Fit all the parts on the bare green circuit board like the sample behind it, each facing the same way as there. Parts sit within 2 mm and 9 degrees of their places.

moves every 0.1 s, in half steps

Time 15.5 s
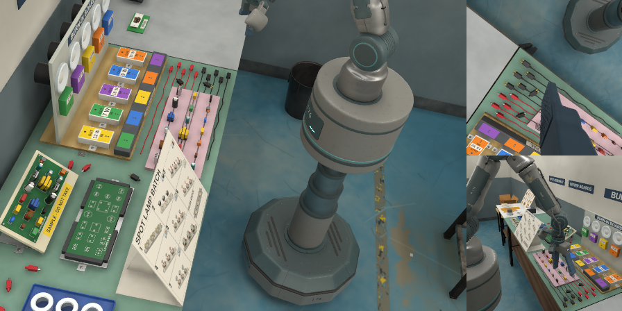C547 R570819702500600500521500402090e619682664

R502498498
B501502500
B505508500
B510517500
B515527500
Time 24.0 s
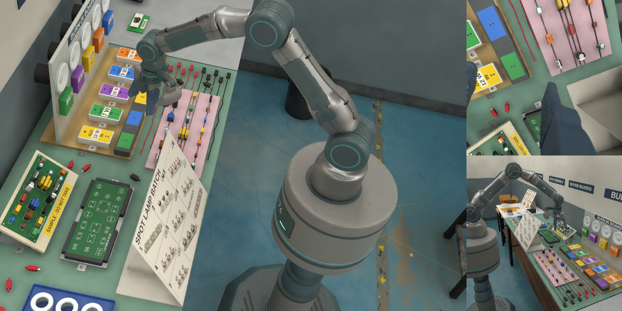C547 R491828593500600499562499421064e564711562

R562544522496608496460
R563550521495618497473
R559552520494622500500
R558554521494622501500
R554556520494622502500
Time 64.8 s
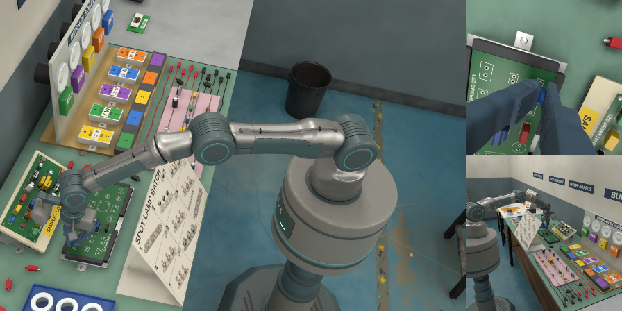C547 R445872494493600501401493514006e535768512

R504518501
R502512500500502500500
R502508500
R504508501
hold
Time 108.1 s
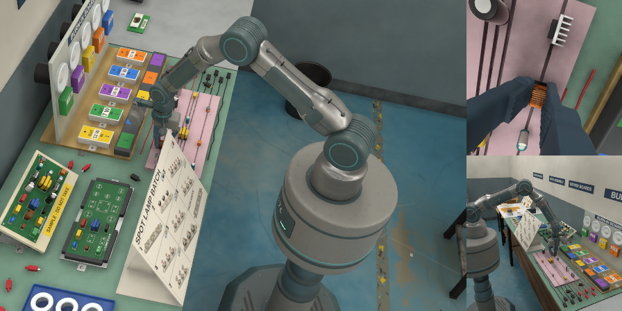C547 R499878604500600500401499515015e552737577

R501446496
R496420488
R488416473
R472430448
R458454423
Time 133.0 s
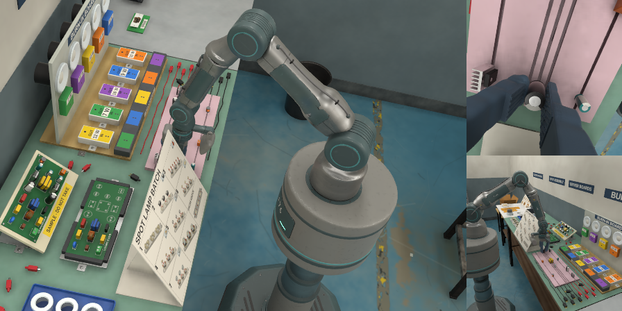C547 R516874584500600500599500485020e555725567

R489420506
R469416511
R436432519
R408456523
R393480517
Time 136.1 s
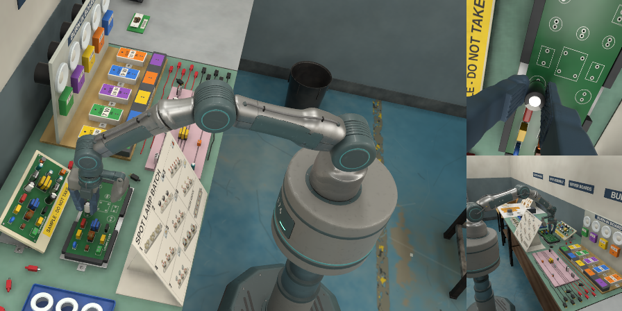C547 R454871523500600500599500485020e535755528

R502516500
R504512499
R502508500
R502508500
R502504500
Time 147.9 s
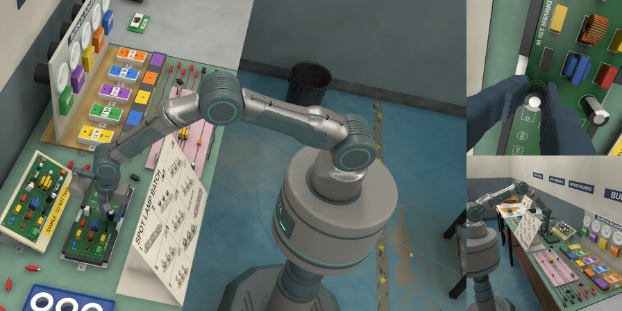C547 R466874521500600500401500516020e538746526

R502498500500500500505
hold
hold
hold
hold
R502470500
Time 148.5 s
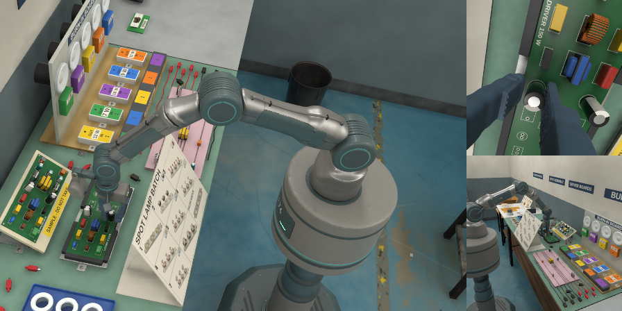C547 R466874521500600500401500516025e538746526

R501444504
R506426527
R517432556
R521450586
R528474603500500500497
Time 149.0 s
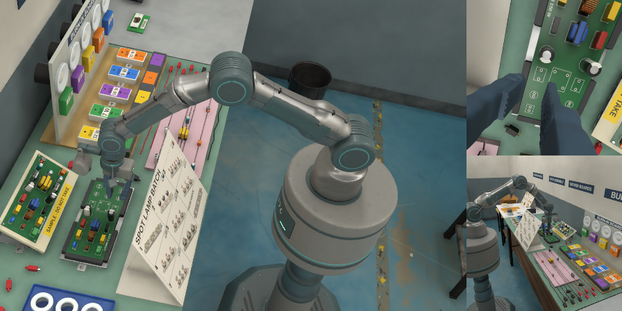C547 R468860532500600500401500516025e543734532

R531490611
R533496610
R535496610
R537498610
R543498607
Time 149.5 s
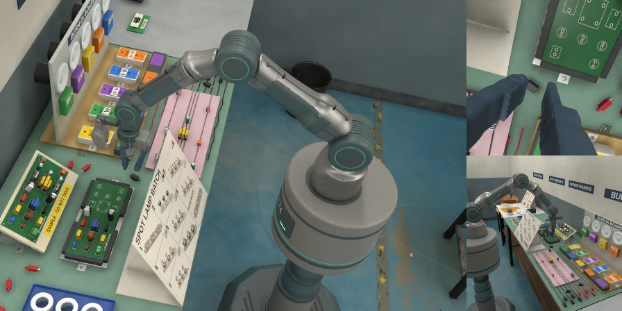C547 R478859564499600499401500516022e547730549

R546498604
R554500599
R563504592502498500500
R569516566
R564526539
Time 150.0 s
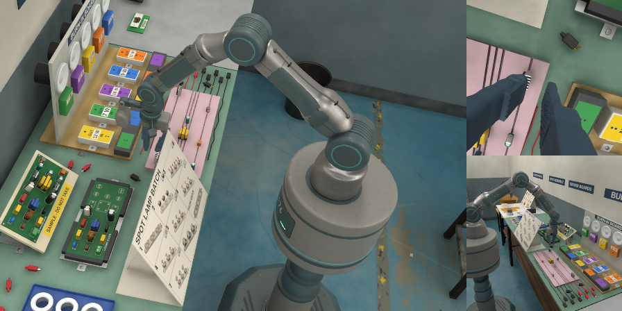C547 R491861585499600500401499515022e552726563

R542532514
R518528501
R506516499
R502504500
hold
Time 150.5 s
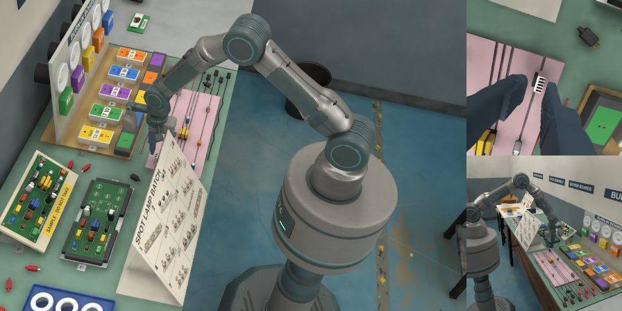C547 R496867587500600500401500515022e552728565

hold
R501504496
R501514494
R501524496
R502528498
R502530500
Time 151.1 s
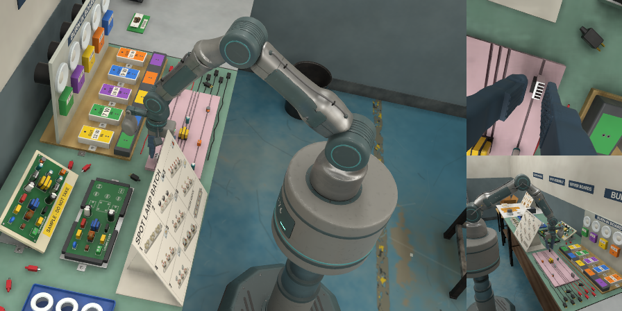C547 R496872587500600500401500515022e550731566

R504528499
R504520497
R506512497
R506504497
R504500499
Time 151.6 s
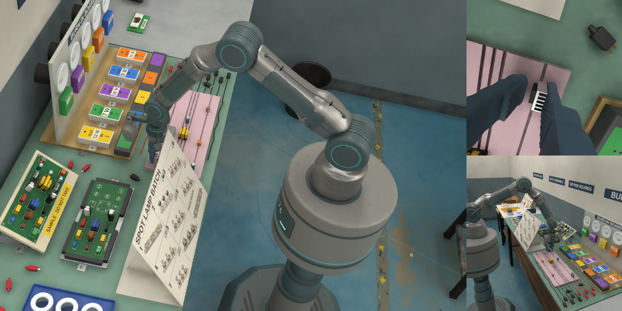C547 R497877587500600500401500515022e548735566

hold
hold
R502496498500500500489
hold
hold
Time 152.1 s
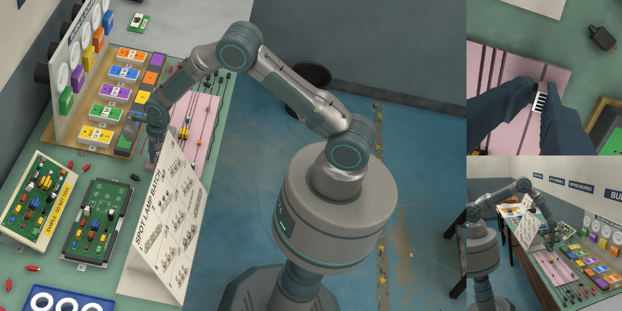C547 R497877587500600500401500515015e548735566

hold
hold
R502496500500500500495
hold
hold
hold
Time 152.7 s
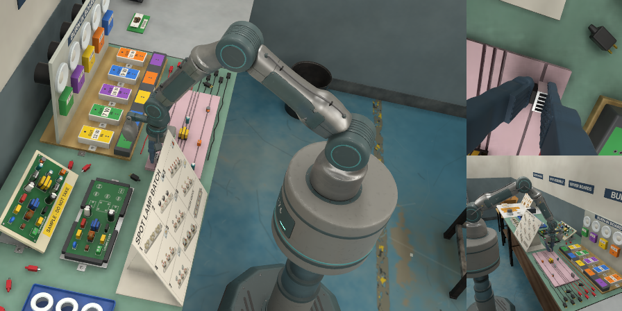C547 R497877587500600500401500515015e548735566

R502472500
R500444498
R489418493
R474414486
R446430463
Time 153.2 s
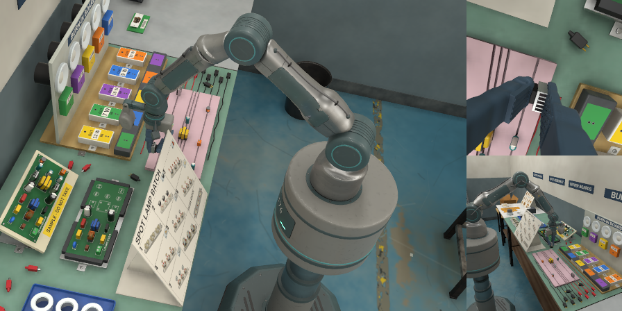C547 R494863586500600500401500515015e553726564

R431456439
R424480420
R425490414
R431496411
R432498409
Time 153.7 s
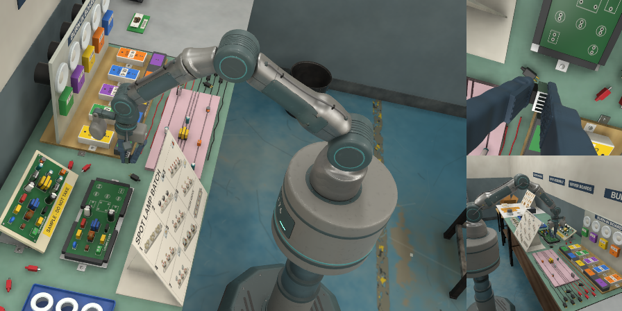C547 R473858564501600500401501515015e546731551

R434498408
R434498406
R436500406
R438506408
R446516419
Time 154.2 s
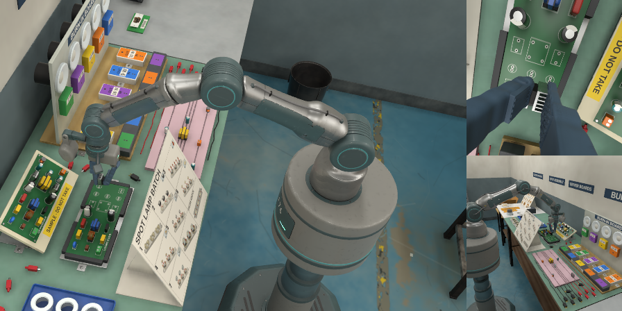C547 R455859540501600501401501515015e538744538

R458528435
R476532463
R492528485
R500514500
R504504501
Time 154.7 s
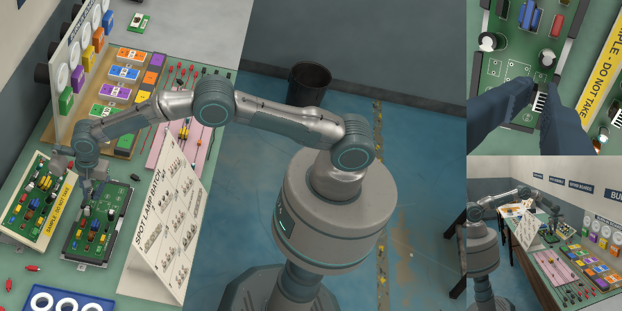C547 R451866534500600500401500515015e535755533

hold
hold
R504512499500502500500
R504528499500504500500
R504534499
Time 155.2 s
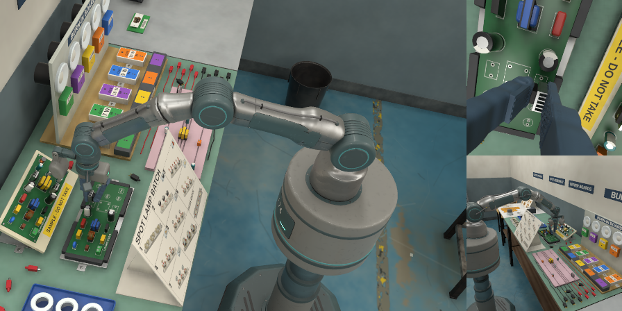C547 R451870534500600500401500516015e534757534

R502526500
R502516500
R502510498
R504508497
R504508499
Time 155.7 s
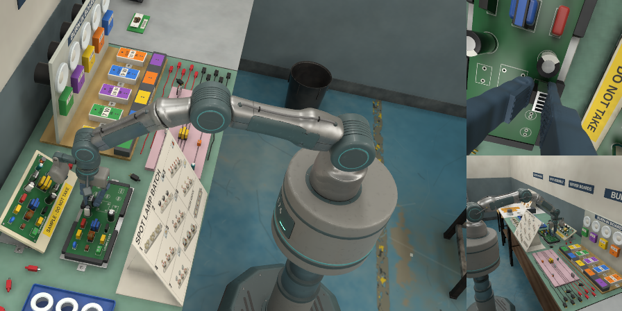C547 R451874534500600500401500516015e533761533

hold
R502500500
hold
hold
R504498497500500500510
R504498499500500500505
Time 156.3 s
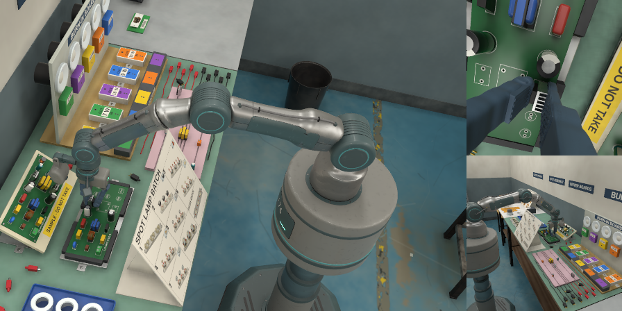C547 R451875534500600500401500516016e533762534

hold
hold
hold
hold
R502496498
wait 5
R504496499
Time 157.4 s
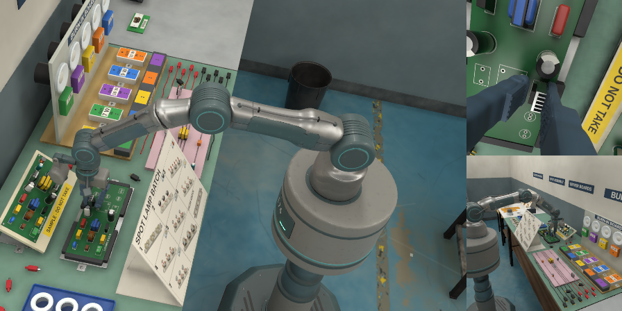C547 R451875534500600500401500516020e533762533

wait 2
R504498499
hold
R504492499
R502470500
R503446504500498502500
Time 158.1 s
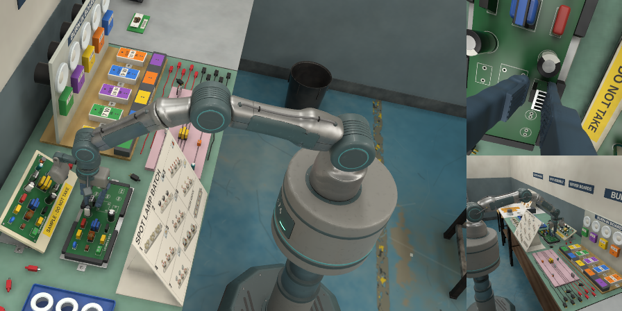C547 R451873534500600500401500516020e534760534

R511430520500494502500
R523428543500486500500
R534446572500472498500
R544470592500458498503
R549490602500446500500
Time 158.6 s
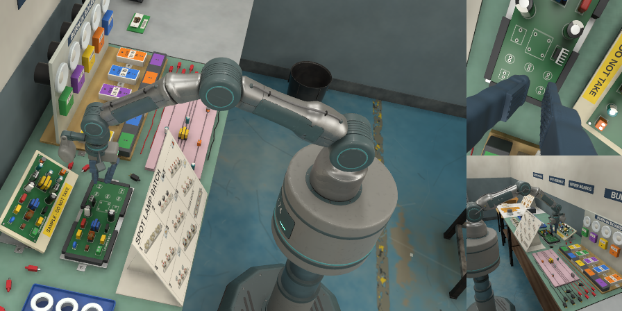C547 R457859548500600500400500497020e539744541

R549494602500436500500
R548496602502432500500
R550498600502432501500
R550498600501432498500
R550496601501432498500
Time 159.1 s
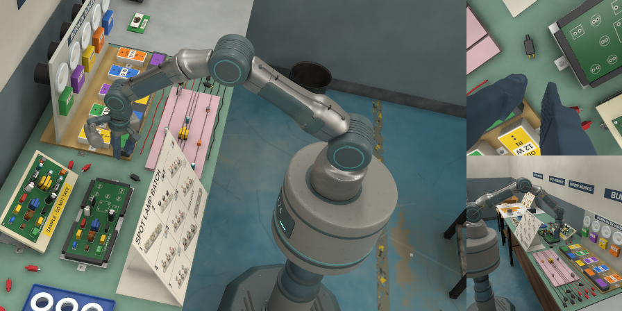C547 R468859572499600500415499447023e544737556

R548496601501432498500
R550496602500432500500
R551498601500432500500
R549496602503432501500
R547496602503432501500
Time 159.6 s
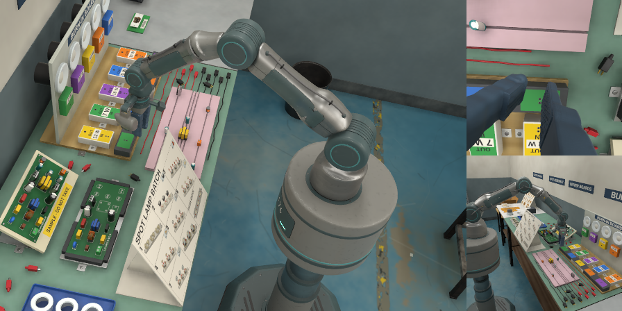C547 R482859601500600499467499406023e550735571

R549496600502432499500
R550498600502432500500
R549496600502432500500
R548496602500432500500
R548498601500432498500
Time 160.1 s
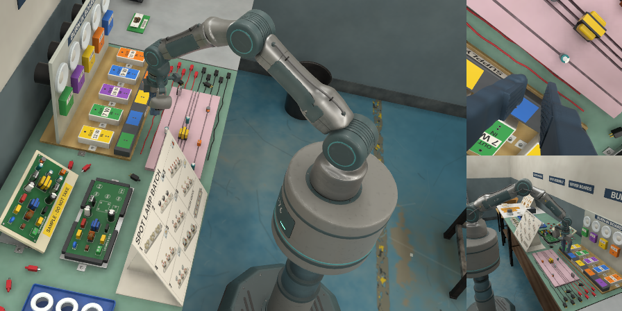C547 R494859628499600499528500404023e557736585

R549498602502432499500
R548496601502432501500
R550496601502432501500
R549498600502432501500
R549500601503432500500
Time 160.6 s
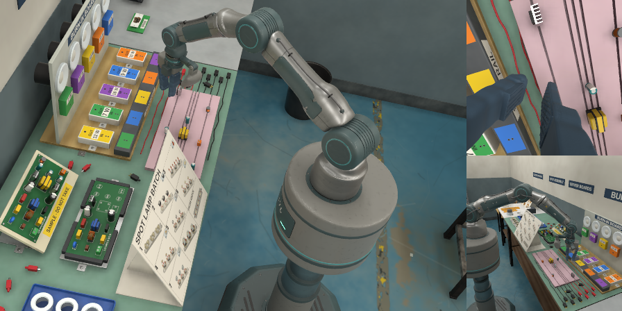C547 R506859655500600499578500437023e565743599

R547506598502434499500
R542518584502442499500
R535530566501450502500
R521532537503464501500
R508526515502478501500
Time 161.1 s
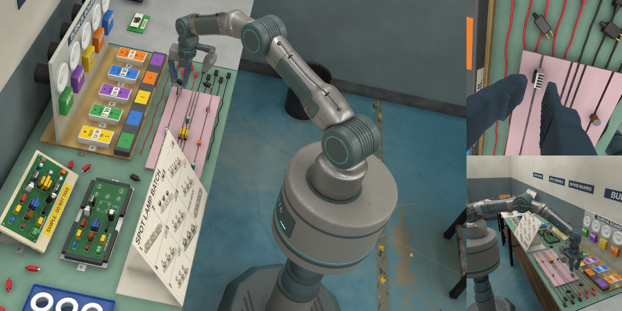C547 R515864674500600499598500479023e570756610

R500514500502490500500
hold
hold
R504496497
R504498497
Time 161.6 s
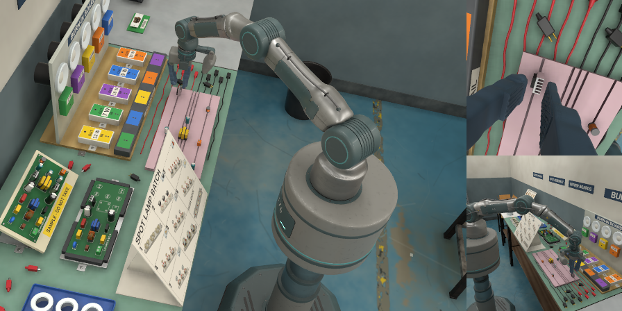C547 R515867675500600500599500485023e569757610

R504504497
R504512497
R502522498
R502528498
R502528498
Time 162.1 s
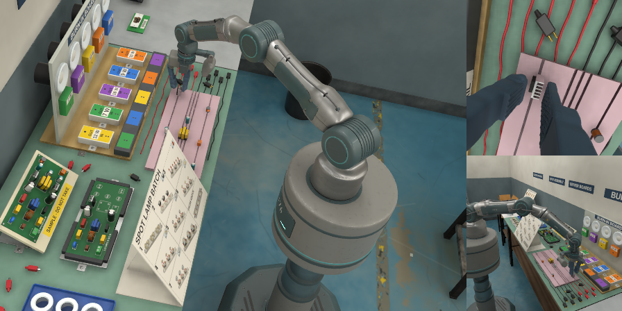C547 R515872675500600500599500485023e569761610

R502526500
R500518500
R500514498
hold
R500500498
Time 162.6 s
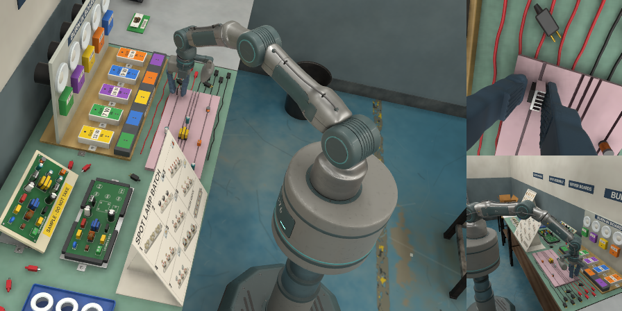C547 R515877675500600500599500485023e568765611

hold
hold
R504496497500500500488
hold
hold
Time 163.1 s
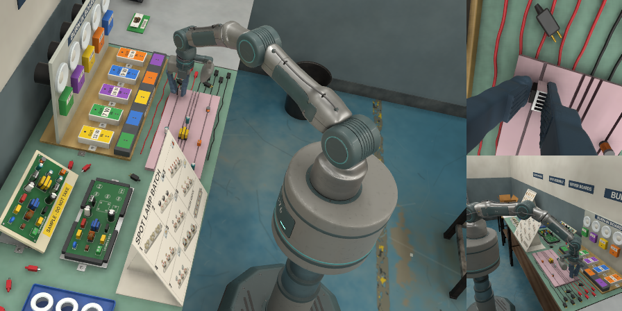C547 R515877675500600500599500485015e568765611

hold
R502496500
R502496500500500500495
hold
hold
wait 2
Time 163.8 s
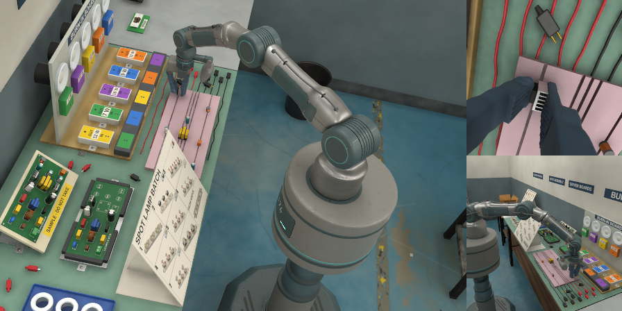C547 R515877675500600500599500485015e568766611

R504470497
R501442496500502500500
R498416484500506500500
R491416465500512500500
R480430436500526500500
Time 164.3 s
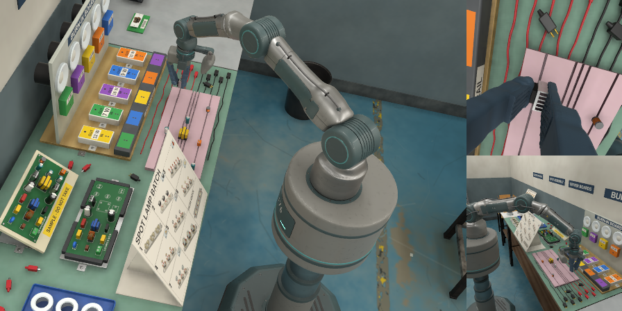C547 R514863672500600500598500481015e569753608

R469456412500540500500
R464478398500554500500
R462490395497562499500
R464496393497566499500
R463496394498568501500
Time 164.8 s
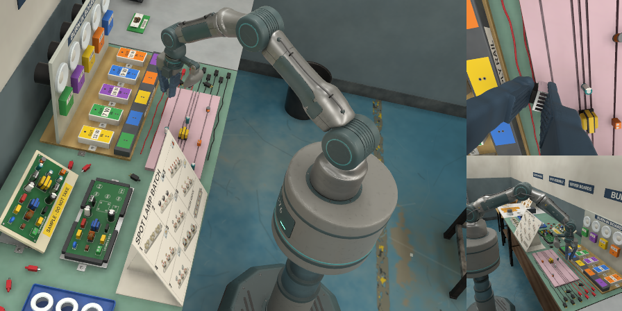C547 R504858647501600500578500438015e563739595

R463496392498568501500
R464496391499568501500
R464498392500568500500
R465496394500568500500
R466496393497568501500
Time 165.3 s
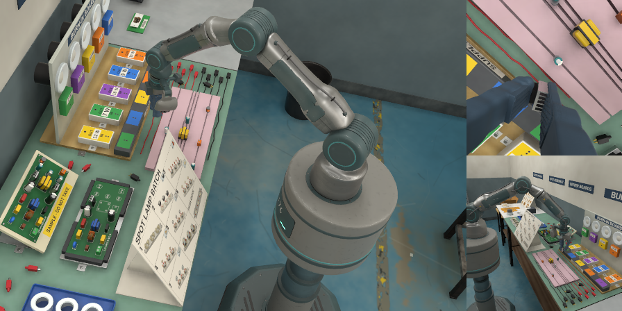C547 R494858619500600501528501404015e557732580

R467496394498568501500
R467496393500568502500
R468498391500568500500
R467496390498568500500
R467496392498568500500
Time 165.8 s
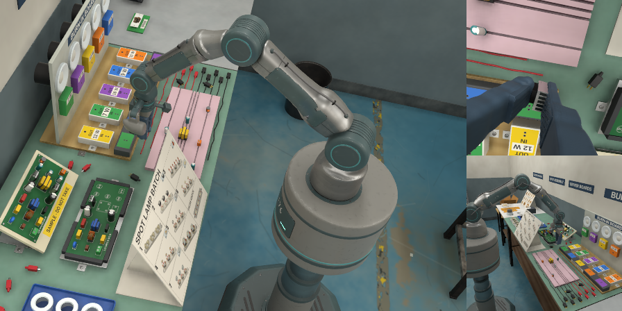C547 R484858592500600500467501405015e551730565

R470496392499568503500
R470498392501568502500
R471496392500568500500
R472496391498568501500
R474496390499568501500
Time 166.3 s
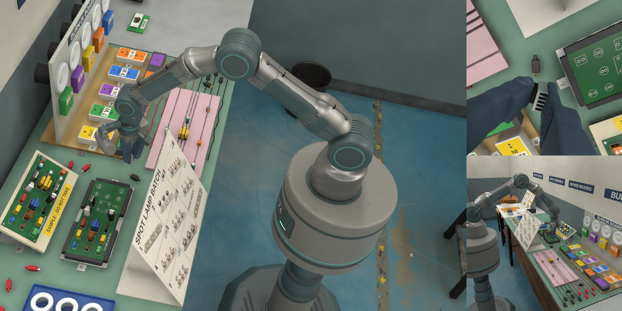C547 R476858564500600501419500441015e547730550

R476498391499568502500
R476502391500566500500
R479506392500566500500
R486518405499560502500
R491528426498550502500
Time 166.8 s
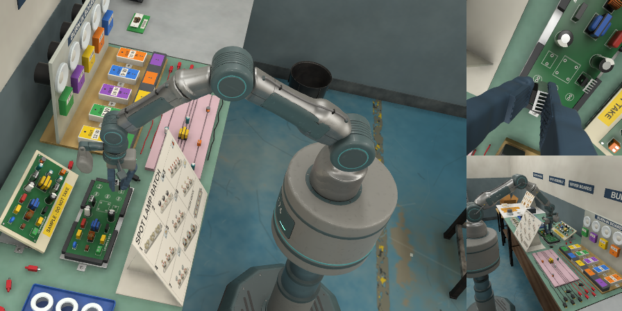C547 R470860536500600501400500496015e543734535

R498532458498536502500
R499526484500522500500
R504514498500510500500
R502504500
hold
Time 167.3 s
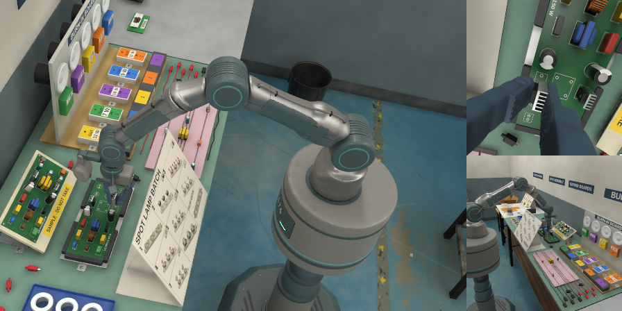C547 R469866531500600500401500515015e541738532

hold
R502512502500502500500
R502526502
R502532502500502502500
R500524500
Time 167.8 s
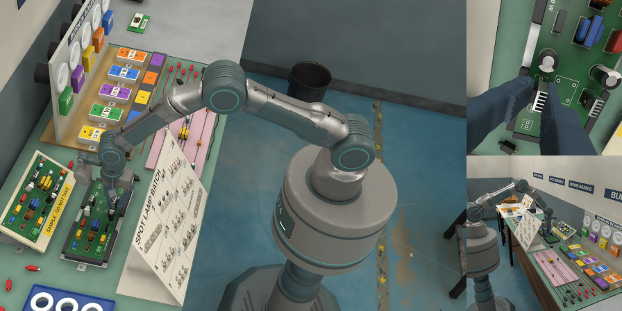C547 R469871531500600501401500516015e540741532

R502516500
R502512498
R502510498
R502508500
hold
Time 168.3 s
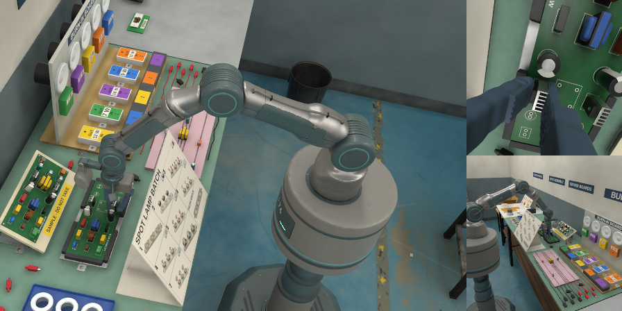C547 R469875531499600501401499516015e538744532

hold
hold
R502498498500500500510
R502498498500500500505
hold
hold
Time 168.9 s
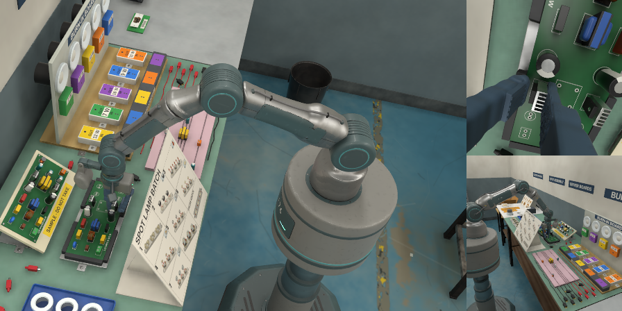C547 R469875531500600500401499516020e538744532

hold
hold
R502472500
R501446504
R499426522500496500500
R503430546500488498500
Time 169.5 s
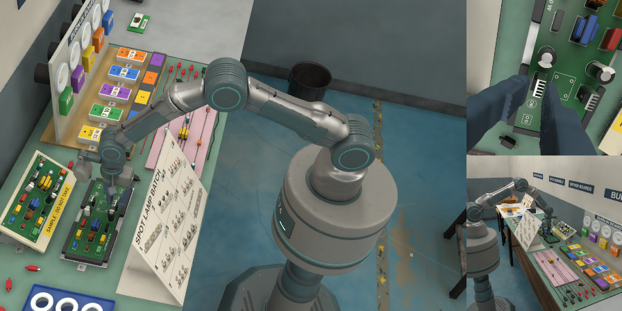C547 R468866533499600501401499515020e541738533

R503448574500476500500
R507472596500466500524
R513488607500458500500
R518494608500454500500
R526496606500454500500
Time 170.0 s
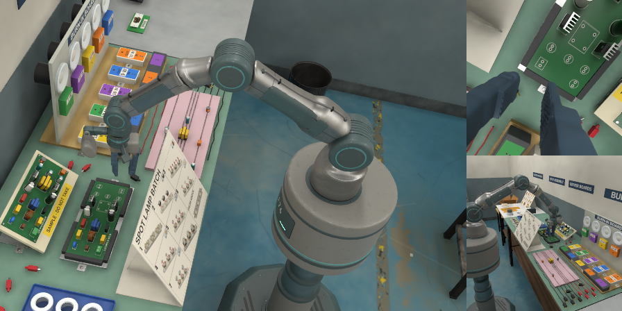C547 R470859554499600500401499488032e544733546

R534496603500454500500
R543496600502452500500
R549498597503452499500
R557496593503454499500
R562498590500454500500
